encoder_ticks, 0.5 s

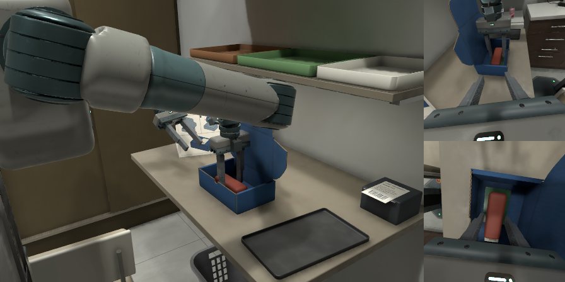R joints 72 -2 -100 74 74 -76 -12, 566 126 47, 0 0 -100, 100 4 0, 60. L joints 55 75 -88 100 144 -36 -94, 524 331 126, 26 -78 -57, -95 -31 0, 60. Torso joints 909. Base. Camera 41 -753 581, 43 83 -35, 88 -48 -5
2863,2026,912,2895,2892,1181,1906,60,2671,2899,1043,3188,3691,1643,975,60,909,0,0,2048

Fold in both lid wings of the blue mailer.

2881,2272,1004,3196,2881,1297,1982,60,2672,2898,1042,3189,3690,1644,976,60,910,0,0,2048
